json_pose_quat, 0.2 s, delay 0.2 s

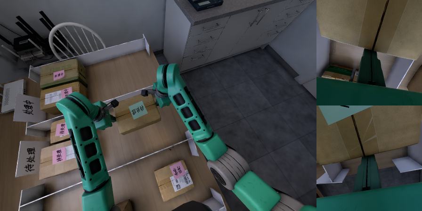R 461 -114 249, 2 18 -98, 100 -6 1, 0. L 473 121 250, 0 -18 -98, -100 5 0, 0. Base. Camera 251 -23 829, 33 -15 -93, -41 -91 0
{"right": {"position": [0.461, -0.114, 0.249], "rotation": [0.061, -0.723, -0.685, -0.070], "gripper": 0.000}, "left": {"position": [0.473, 0.121, 0.250], "rotation": [0.063, 0.687, -0.721, 0.064], "gripper": 0.000}, "base": [0.000, 0.000, 0.000]}

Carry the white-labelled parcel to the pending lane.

{"right": {"position": [0.459, -0.106, 0.241], "rotation": [0.071, -0.720, -0.686, -0.077]}, "left": {"position": [0.472, 0.112, 0.242], "rotation": [0.074, 0.684, -0.722, 0.072]}}
